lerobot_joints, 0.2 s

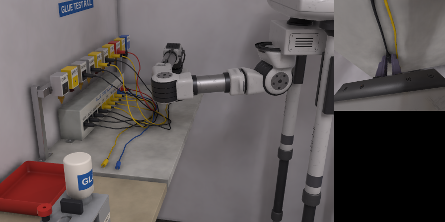R joints -11 85 84 112 -87 -74 1, 554 -410 16, -6 -39 -92, 98 -19 2, 13. Torso joints 574. Base. Camera 588 1285 573, 1 -93 -36, -100 0 -1
{"j1.pos": -11.0, "j2.pos": 85.3, "j3.pos": 84.2, "j4.pos": 112.0, "j5.pos": -87.1, "j6.pos": -74.1, "j7.pos": 0.5, "grip.pos": 11, "t1.pos": 573.9, "forward.pos": 0.0, "left.pos": 0.0, "turn_left.pos": 0.0}

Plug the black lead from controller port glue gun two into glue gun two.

{"j1.pos": -11.1, "j2.pos": 86.0, "j3.pos": 83.2, "j4.pos": 112.4, "j5.pos": -87.9, "j6.pos": -74.8, "j7.pos": -0.2, "grip.pos": 0, "t1.pos": 573.8, "forward.pos": 0.2, "left.pos": 0.0, "turn_left.pos": 0.0}
